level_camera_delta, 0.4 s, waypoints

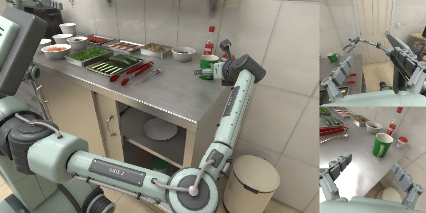R 201 288 674, -12 42 90, 99 1 13, 115. L -393 64 710, 75 7 -66, -64 -17 -75, 116. Camera 1273, 0 55 83, 100 -1 0

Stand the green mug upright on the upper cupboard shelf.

R526497528501507499500 L500500500500500500500
